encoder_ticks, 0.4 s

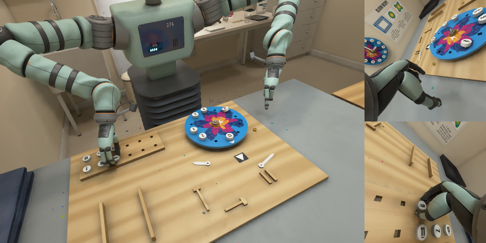R joints 96 84 -113 133 59 -81 143, 441 -314 36, 0 0 -100, 87 -50 0, 24, tips 13 21 104, 17 58 105, 4 57 105. L joints 104 85 -113 121 79 -27 35, 480 236 79, 0 0 -100, -77 64 0, 48, tips 13 2 103, 12 -80 105, 5 -37 62. Torso joints 200. Base. Camera 915 -239 480, -74 25 -62, 40 91 -10
3137,2999,757,3560,2719,1123,3678,24,13,21,104,17,58,105,4,57,105,3228,3017,762,3423,2943,1737,2451,48,13,2,103,12,-80,105,5,-37,62,200,0,0,2048

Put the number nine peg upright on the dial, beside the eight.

3137,2998,757,3560,2719,1124,3678,5,13,26,104,17,52,105,4,54,105,3228,3017,762,3423,2943,1737,2451,48,13,2,104,13,-80,105,5,-36,62,200,0,0,2048
